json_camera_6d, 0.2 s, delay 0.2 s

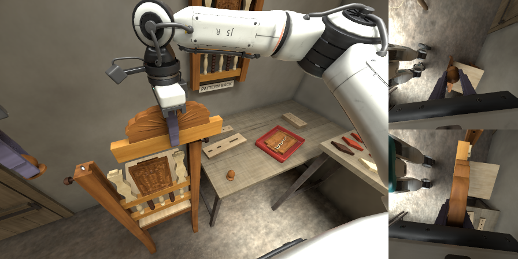R -60 23 402, 1 75 66, -38 -60 70, 23. L -388 85 330, 1 75 66, -76 -43 49, 35. Base. Head -20 41. Camera 695, 0 -75 -66
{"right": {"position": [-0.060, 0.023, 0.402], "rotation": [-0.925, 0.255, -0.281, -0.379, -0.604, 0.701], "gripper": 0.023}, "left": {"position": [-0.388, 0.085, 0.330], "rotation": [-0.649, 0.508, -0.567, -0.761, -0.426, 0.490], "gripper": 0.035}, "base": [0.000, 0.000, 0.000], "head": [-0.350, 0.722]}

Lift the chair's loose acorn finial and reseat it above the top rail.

{"right": {"position": [-0.135, 0.023, 0.401], "rotation": [-0.925, 0.251, -0.285, -0.380, -0.610, 0.695], "gripper": 0.014}, "left": {"position": [-0.388, 0.085, 0.330], "rotation": [-0.648, 0.508, -0.567, -0.761, -0.425, 0.490], "gripper": 0.024}, "base": [0.000, 0.000, 0.000], "head": [-0.349, 0.722]}
